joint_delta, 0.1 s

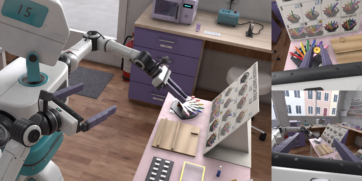R joints 49 64 0 141 -70 49 17, 326 -83 350, 39 92 -7, 91 -39 -12, 128. L joints 81 89 -79 113 -116 44 35, 565 444 86, 81 -1 -59, -1 -100 0, 25. Torso joints 202. Base. Camera 625 -940 963, -17 83 -53, 96 26 9

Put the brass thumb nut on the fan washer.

L488544502476564465420475
